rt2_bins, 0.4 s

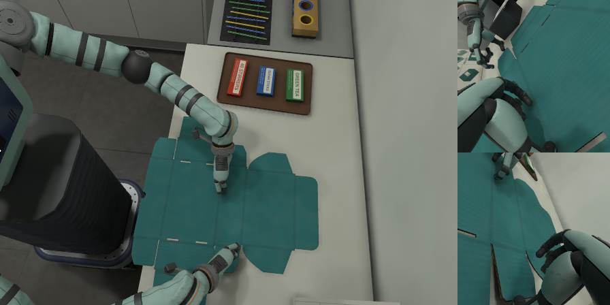R 637 -196 29, 21 4 -98, 61 77 17, 40, tips 11 3 96, 12 74 96, 5 37 62. L 598 37 6, 10 1 -99, -9 100 0, 39, tips 13 -3 96, 13 -71 96, 5 -36 62. Base. Camera 623 -301 941, -1 42 -91, 99 10 3

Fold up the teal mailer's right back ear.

0 127 156 152 129 127 127 182 129 130 127 128 128 128 128 128 128 128 128 128 128 128 128 136 128 127 127 127 127 128 128 128 128 128 128 128
